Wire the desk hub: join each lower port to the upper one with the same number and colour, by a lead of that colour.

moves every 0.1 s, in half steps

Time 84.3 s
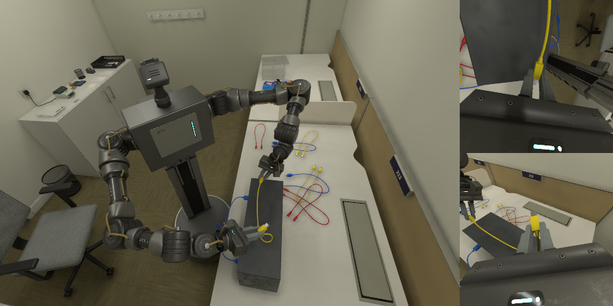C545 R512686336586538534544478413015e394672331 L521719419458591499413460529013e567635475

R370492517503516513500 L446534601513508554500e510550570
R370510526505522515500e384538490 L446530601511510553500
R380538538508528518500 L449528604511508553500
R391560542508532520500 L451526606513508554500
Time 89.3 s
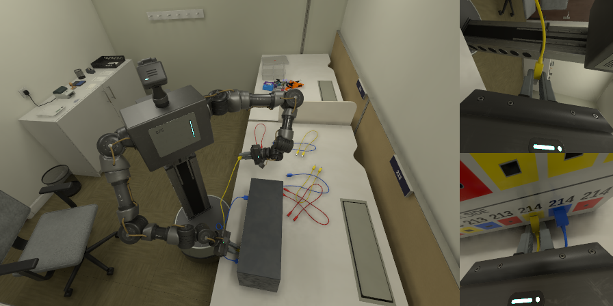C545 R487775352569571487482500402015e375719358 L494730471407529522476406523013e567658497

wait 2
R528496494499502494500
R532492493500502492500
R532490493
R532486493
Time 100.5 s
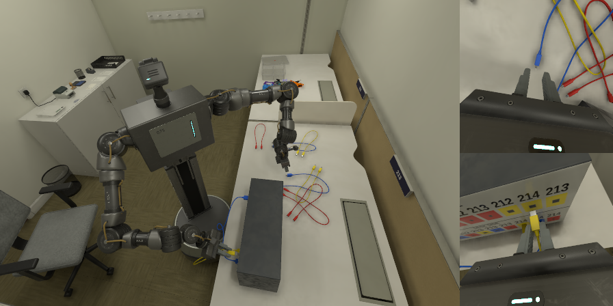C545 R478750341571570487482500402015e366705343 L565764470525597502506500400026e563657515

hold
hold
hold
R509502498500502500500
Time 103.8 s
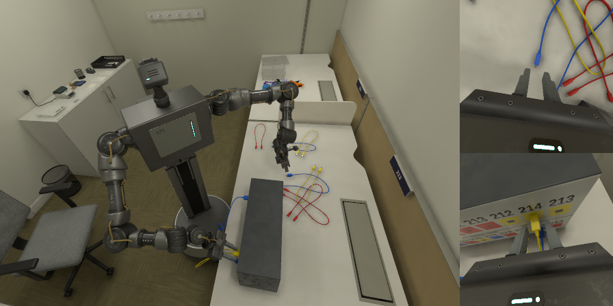C545 R485751340571570487482500402034e372705344 L565764470525597502506500400026e563657515

R483482503 L508522502500502502500
R462466506 L512542501500504502500
R438452511 L516562499
R426448513 L517568497500504500500
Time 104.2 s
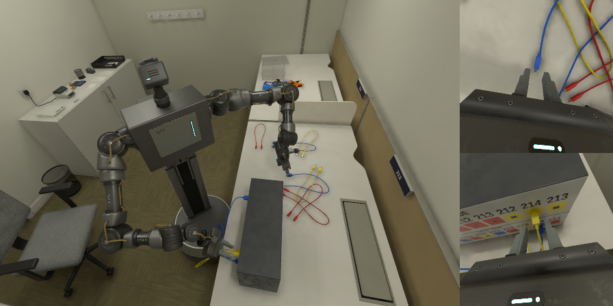C545 R479746341571570487481500402034e366703342 L567771470524597501505500400026e564660513

R428454513 L515562499
R443468510 L512550501
R466484507 L508528502
hold
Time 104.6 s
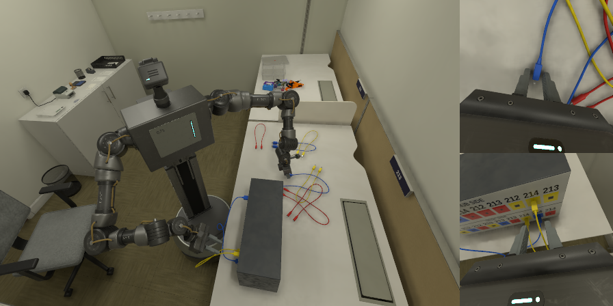C545 R467739343571570486481500402034e357700339 L570781470524597501504500400026e564665508

hold
R500500500
hold
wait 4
L500498500500500500474
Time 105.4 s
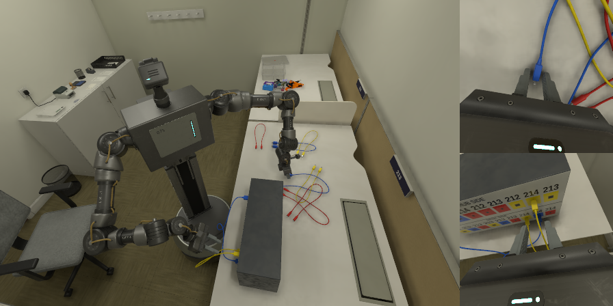C545 R467739343570570487481500402034e357700339 L570781470524597501504500400026e564665509

hold
hold
L498500500
L500492500493502494500
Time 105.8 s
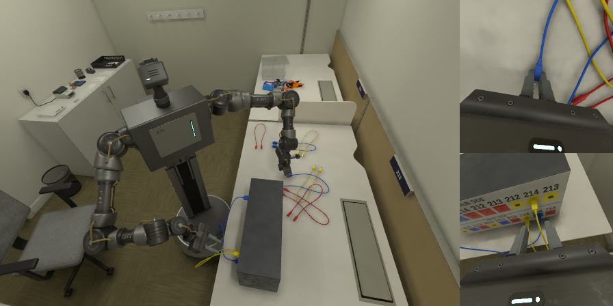C545 R467739343570570487481500402034e357700339 L570781470524597501504500400011e564665509

L500474500481506486500
L502444498473502482500
L502414492470496487500
L505394478462488496500
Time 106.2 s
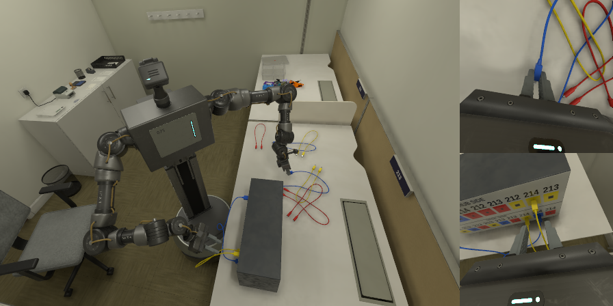C545 R467739343570570487482500402034e357700339 L570772469533594487502486401011e561659520

L507390467451486498500
L511388457441484500500
L512382452434486504500
L514378452432488510500e448456583
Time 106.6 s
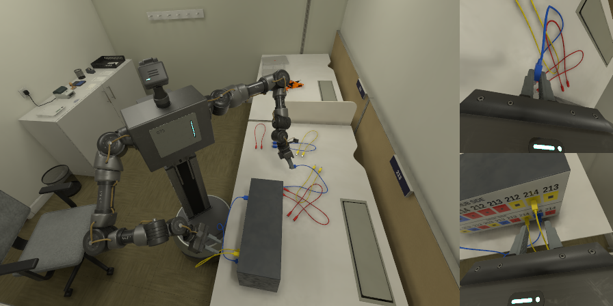C545 R467739343571570487482500402034e357700339 L572751462535584459512452413011e553647537

L514374454434490515500
L513370456437490517500
L515368460444492523500
L516368463451492527500
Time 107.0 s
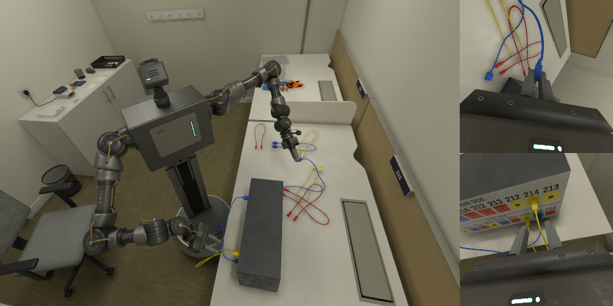C545 R467739343570570487482500402034e357700339 L575726454531564430525424440011e543641550

L520366463459492530500
L520368463464490533500e469492530
L524366466468490534500e477492520
L524368466471488533500e485496513
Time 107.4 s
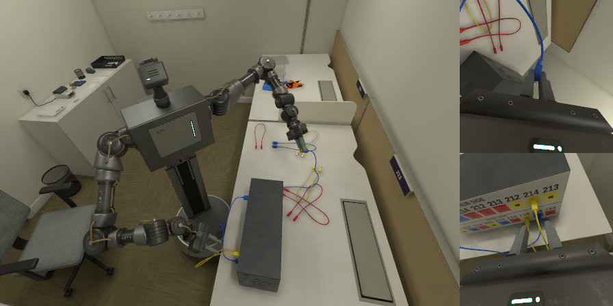C545 R467739343570570487481500402034e357700339 L578704447524552418542418460011e537638556

R500500500 L523370470473488529500e491494506
L520372472474486525500e493500505
L520374476475484523500e495502503
L519374477475484519500
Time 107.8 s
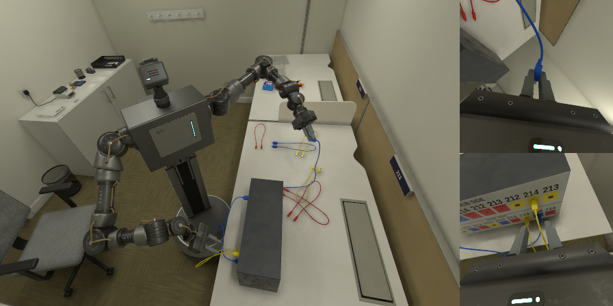C545 R467739343570570487481500402034e357699339 L583676441523540411562424481011e535637557

L518378483476484517500
L515378489476486515500
L513376495476490515500
L512376501474494515500
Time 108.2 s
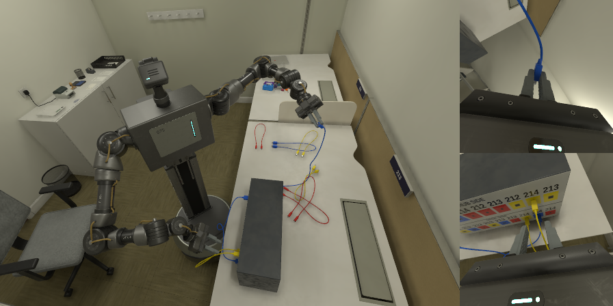C545 R467739343570570487481500402034e357699340 L586655439527530409570429497011e535637557

L511376506474498517500
L510376510474500517500e505508497
L509376514474504517500e510510490
L511378517476508517500
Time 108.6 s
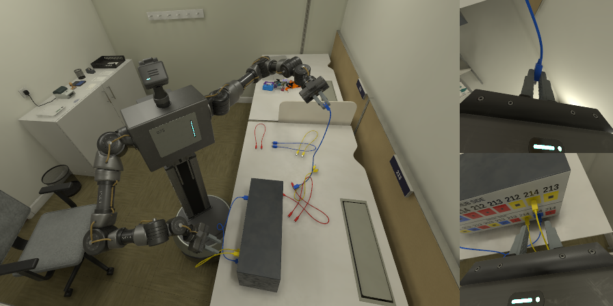C545 R467739343570570487481500402034e357700339 L588631440526518405578438509011e536638557

L511380517477512520500
L513382517479514520500
L513384517481516521500
L513396515484518519500
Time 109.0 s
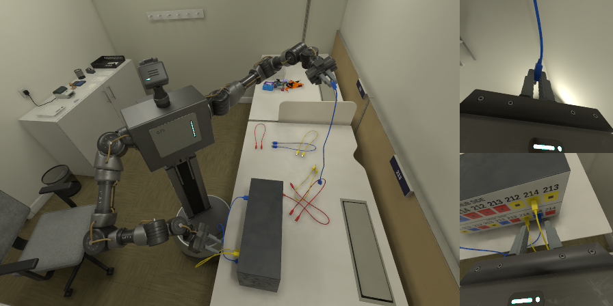C545 R467739343570570487481500402034e357700339 L590609444517507402586450511011e541637552

L514412513488518520500
L511442506493514515500
L505472503498508510500
hold
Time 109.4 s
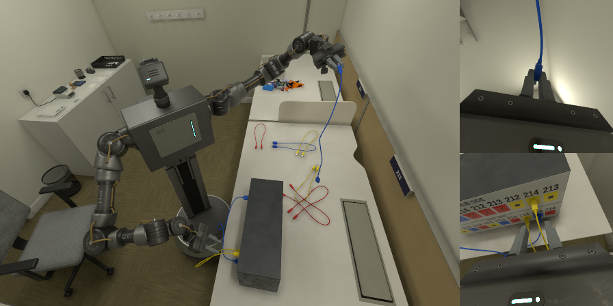C545 R467739343570570487481500402034e357700339 L592594446505501400592461504011e548636544

L500498502
hold
hold
hold
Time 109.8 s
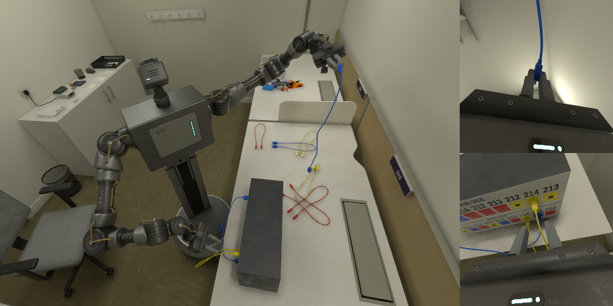C545 R467739343570570487481500402034e357700339 L592593446505501400592462504011e548636543

hold
hold
L498500500
hold
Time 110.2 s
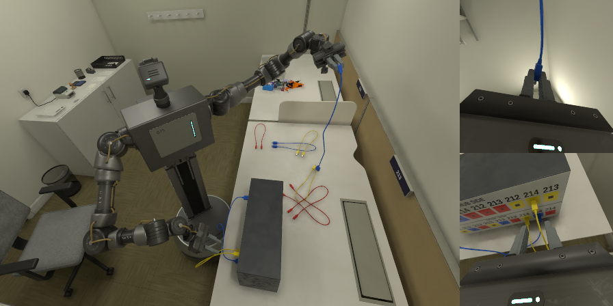C545 R467739343570570487481500402034e357700339 L592593446505501400592462504011e548636543

hold
hold
hold
hold
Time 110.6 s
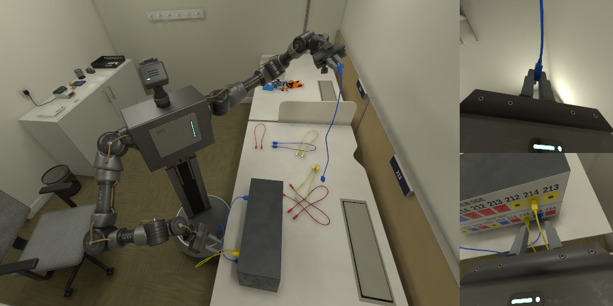C545 R467739343570570487481500402034e357700339 L592594446505501400592462504011e548636543

hold
hold
hold
hold
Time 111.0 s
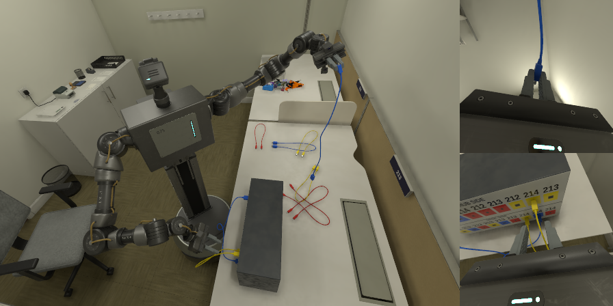C545 R467739343570570487481500402034e357700339 L592594446505501400592462504011e548636543

hold
hold
hold
L478502487499506496500
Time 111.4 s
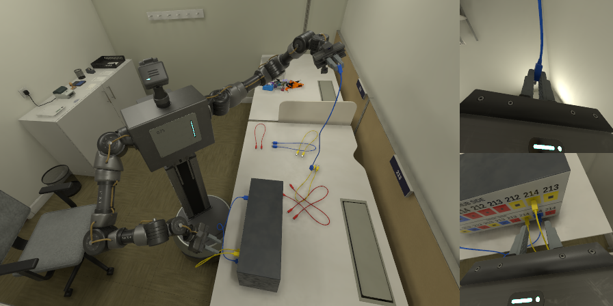C545 R467739343570570487481500402034e357700339 L592594446505501400592462504011e548636543

L454504474497514495500
L428504454498518500500
L413504439501518506500
L398504423501520513500
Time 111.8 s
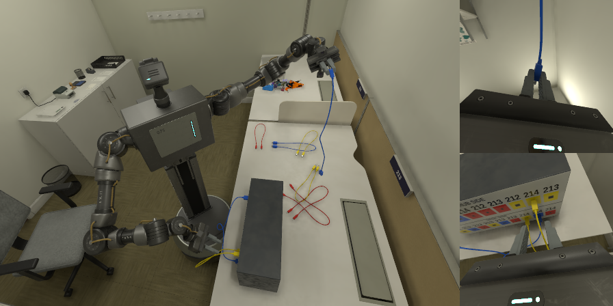C545 R467739343570570487481500402034e357700339 L581594438496501400592462496011e549638543

L391504418503524517500
L392504414504526521500
L394504414503524523500
L393504416505522524500
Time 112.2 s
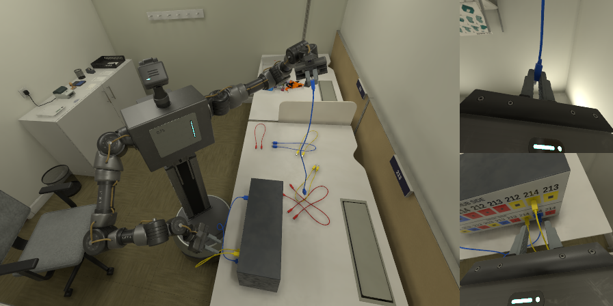C545 R467739343570570487481500402034e357700339 L563595424482501402594472482011e556640533

L394504422505518524500
L398498431508516522500e538506418
L404488441510514522500e534496415
L423462449512514519500
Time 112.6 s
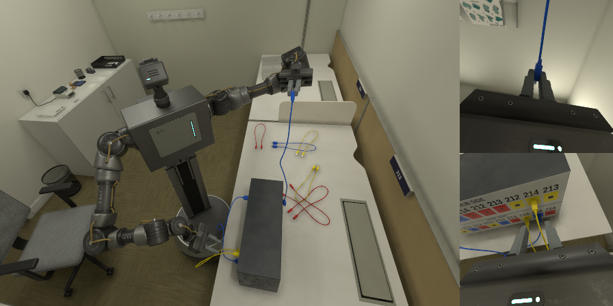C545 R467739343570570487481500402034e357700339 L543595409470501405595488470011e563641518

L446436456515512517500
L473416455513510515500
L489414455511508515500
L500416463507506514500
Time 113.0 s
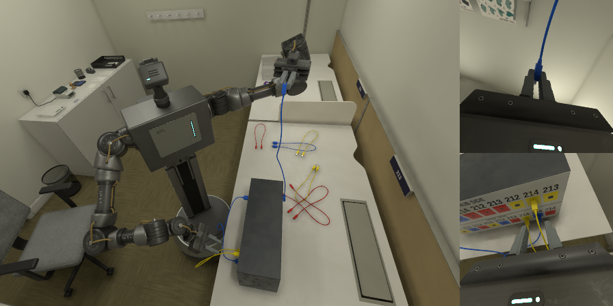C545 R467739343570570487481500402034e357700339 L534581399462506408592503462011e567631495

R502496500 L503420474503504513500
R511480498499498496500 L506424489499502512500
R524458495499498487500 L507434497498500512500
R539434490496494479500 L506464501496498511500
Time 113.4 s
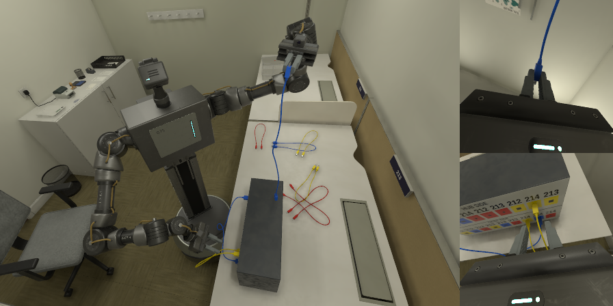C545 R469735342573567487482500402034e357699339 L535567396459504409591511460011e565621485

R548414488494492472500 L505504497496498509500
R554396485491490465500 L504552491496496509500
R554390487492488461500 L504586480496492509500e515576536
R552388488490486459500 L501618467500490510500
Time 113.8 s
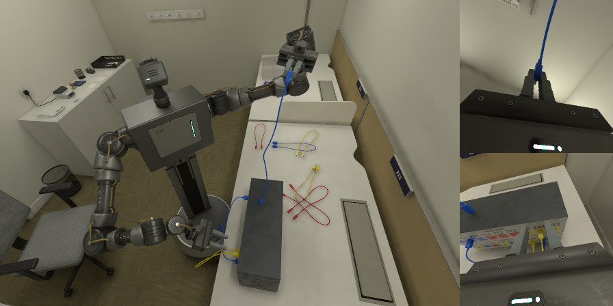C545 R479717340586550489488499401034e358698338 L535574394462499407591516463011e567629488

R547384492490486459500 L495632454502490511500
R540380494490486459500 L489638434506490511500
R536378493490486461500 L486634419508490512500
R534378495489486463500 L483628404511490515500
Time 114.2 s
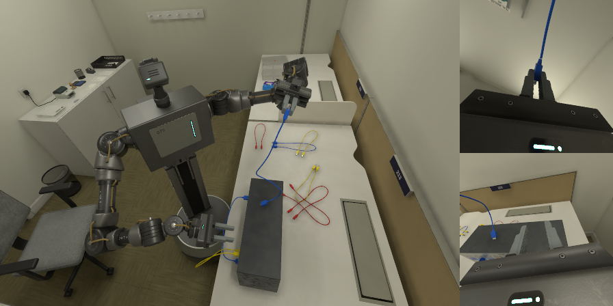C545 R487697339596528495496495400034e361697337 L535596385468499405592523469011e568644490

R533378497489486463500 L483622396513488517500
R535378501489488465500 L484616392512486519500e497552428
R536382504491488467500 L486616395512484521500e491556425
R544388505490490469500 L487618397509482524500e485568425
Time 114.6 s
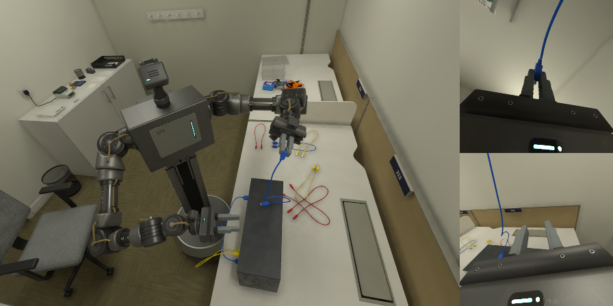C545 R494671338600503503503487401034e367694336 L531622362477504403590537480011e568654477

R554406507489492473500 L491620400508482530500e478580428
R566442508494496482500 L495614409504484531500
R574470508 L496604422502486529500
R568490506 L498582442499488526500
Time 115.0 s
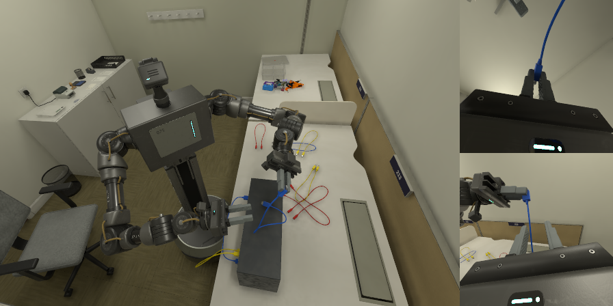C545 R504658339599490507505482402034e381692336 L530642346485504401584553490011e563670465

R554494505 L500558461495490522500
R528496504 L500532480
R510498502
hold
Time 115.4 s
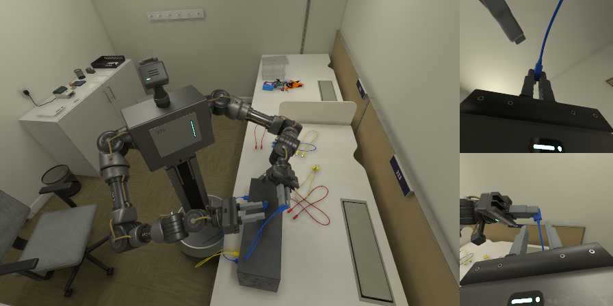C545 R514657340599490507505482402034e387690337 L530652339490501400578563493011e559679461

hold
hold
hold
hold
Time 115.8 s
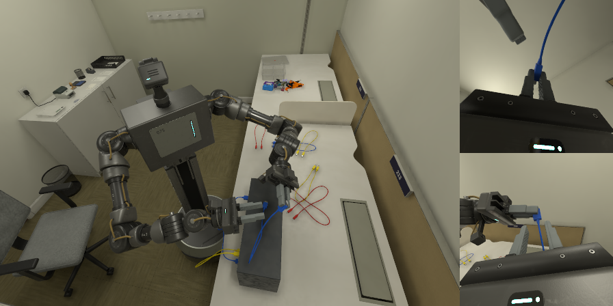C545 R514657340599490507505482402034e387690337 L530652339490501400578563493011e559679461

L500496502
hold
hold
hold
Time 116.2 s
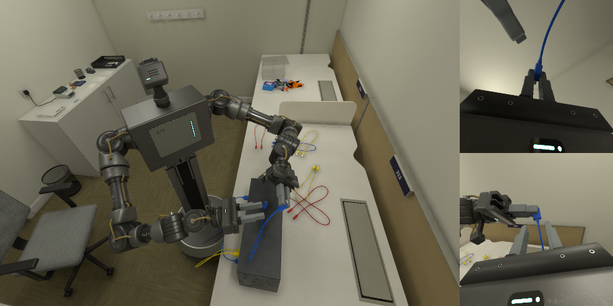C545 R513657340599490507505482402034e387690337 L530652340490501400578562493011e559679462

R520500500498498500500 L500500500500500502500
R543498501
R559496502498498498500
R559496502
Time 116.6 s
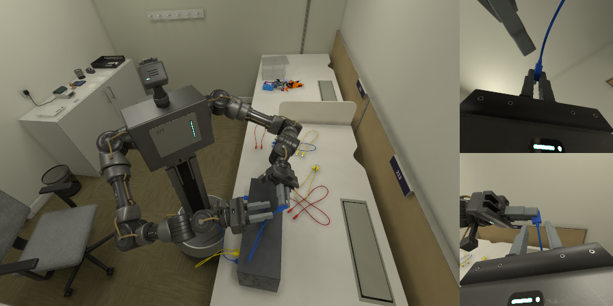C545 R521657340599489508506481402034e393688338 L530652339490500400577563493011e559679461

R553496503
R540494502
R522496503500500500500
hold
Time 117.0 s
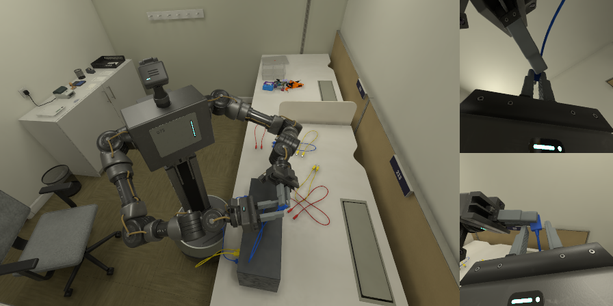C545 R528656340599489508506481402034e401686340 L530652340490500400577563493011e559679462

hold
hold
R500500500
R500500500500500500466
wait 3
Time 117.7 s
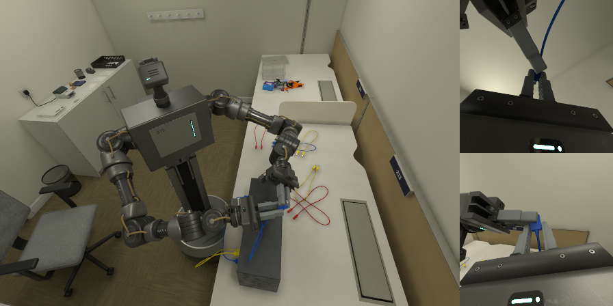C545 R528656340599489508506481402021e401686340 L530652340490500400577563493011e559679462

hold
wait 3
L498498500500500500524
hold
hold
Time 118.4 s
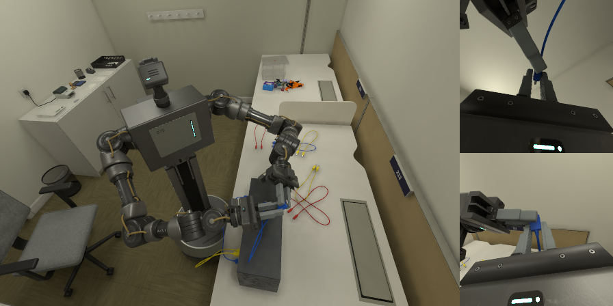C545 R528656340599489508506481402020e401686340 L530652340490501400577563493024e559679462

hold
hold
hold
L501500515
L504500538
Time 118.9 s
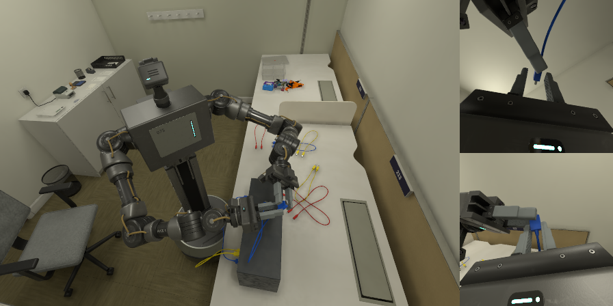C545 R528656340599489508506481402020e401686340 L530652339490500400577563493035e559679462

L504502556502506490500
L504506558507518477500
L503514544510532461500
L504522528512540452500
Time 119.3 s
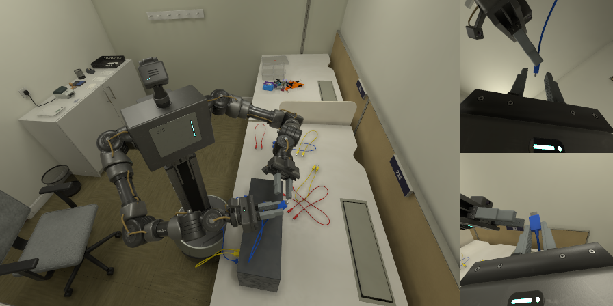C545 R528656341599489508506481402020e401686340 L530653350481506402584553487035e563674472

L505530515510544445500
L506534511506546442500
L506536511500548443500
L505534513496548444500
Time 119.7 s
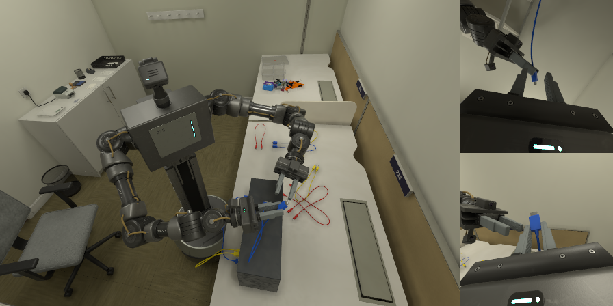C545 R528656340599489508506481402020e401686340 L531658352460520410591525465035e566666473

L505534513491546445500
L505536513489546447500
L505536513485546446500
L505536513483548445500
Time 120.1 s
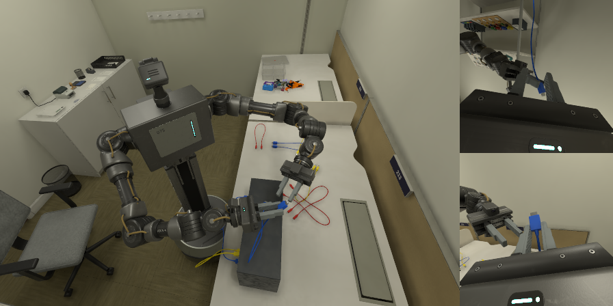C545 R528656340599489508506481402020e401686340 L533665355444532424578491438035e566659468

L505536517481548447500e500450473
L502536519478548448500e499450475
L502536521476546450500
L502536521474546449500
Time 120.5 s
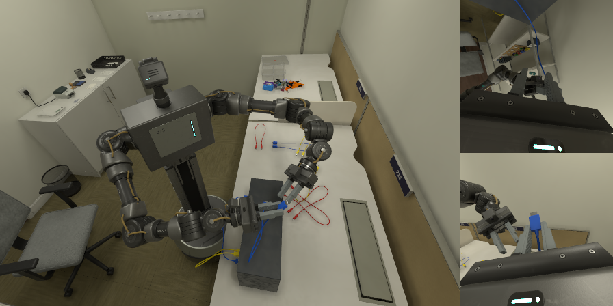C545 R528656340599489508506481402020e401686340 L533672358435544438546458422035e566650464

L501536525474548449500
L500536527473548451500
L498536528473548453500
L498538530471548453500
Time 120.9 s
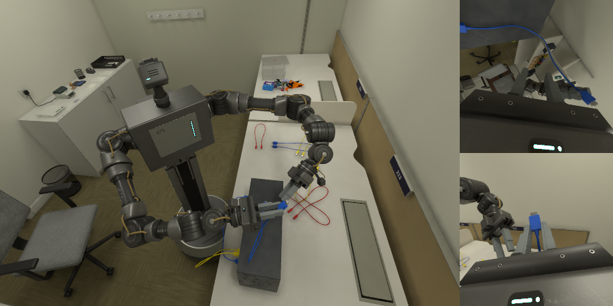C545 R528656340599489508506481402020e401686340 L534680364434557451499434425035e565643461

L495536534471548453500
L496536536471548453500
L496534540473550451500
L493534542473550451500
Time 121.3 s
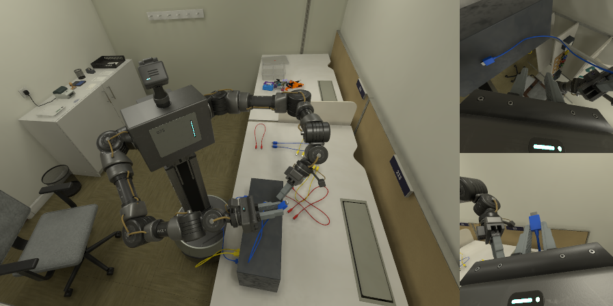C545 R528656340599489508506481402020e401686340 L533687370439569460456429445035e565639462

L490534545475550452500
L488534548475550452500
L487534552477550452500
L486532554480548451500
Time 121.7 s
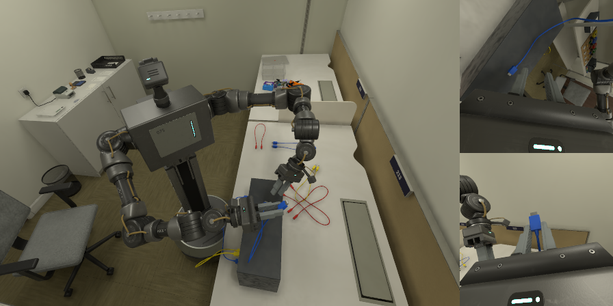C545 R528656340599489508506481402020e401686340 L531694379451581466421443477035e566635466

L484532558484548452500e501474525
L481532561488548450500e500476518
L480532563492548449500e496474507
L479530561497548446500e496478491
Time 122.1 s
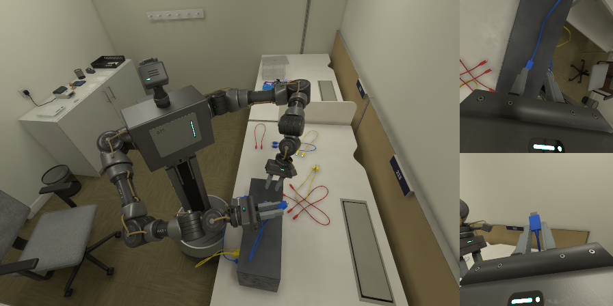C545 R528656340599489508506481402020e401686340 L528700391470591471405472510035e566631470

L484534548500542451500e491480474
L486544528504532462500
L492556507505518477500
L493558494
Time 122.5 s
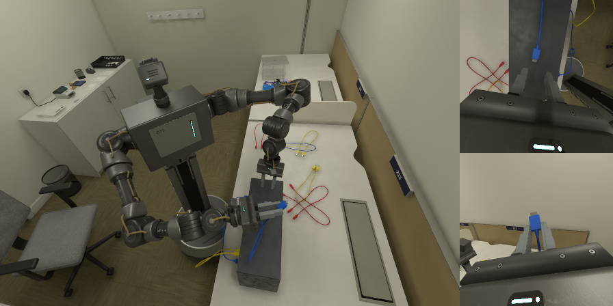C545 R528656340599489508506481402020e401686340 L525707398488596476405496531035e565630464

L496546491
L499524496500500500500
hold
hold
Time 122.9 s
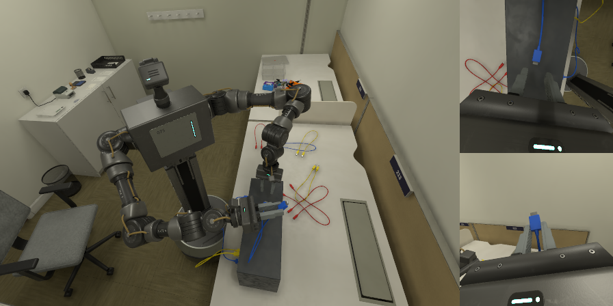C545 R529656340599489508506481402020e401686340 L525714396490597477405498533035e564633461

hold
L498522491
L497546485498500498500
L494566482
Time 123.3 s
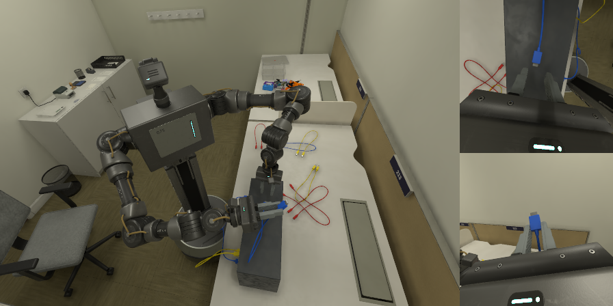C545 R528656340599489508506481402020e401686340 L524718395491597477405499533035e564635459

L494568480498500498500
L495562485
L494550489
L497528495
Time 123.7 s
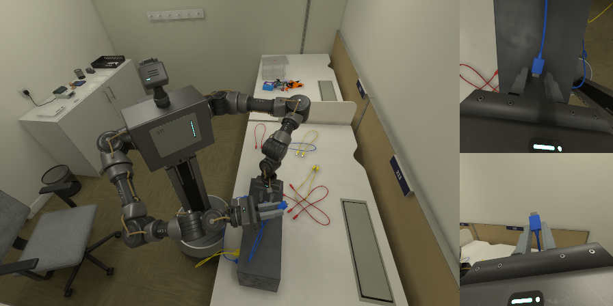C545 R528656340599489508506481402020e401686340 L523730392492597477405500533035e563643454

hold
hold
hold
L500500500500500500465
hold
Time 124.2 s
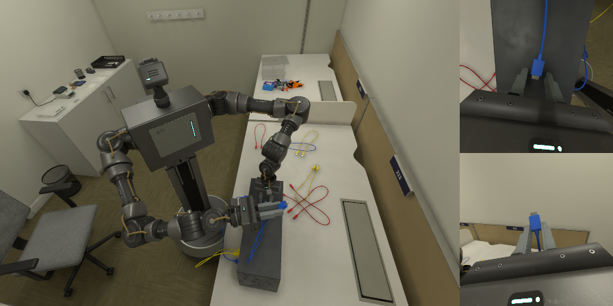C545 R528656340599489508506481402020e401686340 L523731392492597477405500533035e563644454

L500500500
hold
hold
hold
L500486500
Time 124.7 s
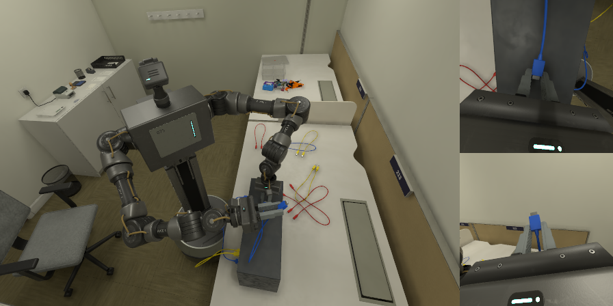C545 R528656340599489508506481402020e401686340 L523731392492597477405500533020e563644454

L500464500e500470502
L498438500
L498418502
L492420509501498515500
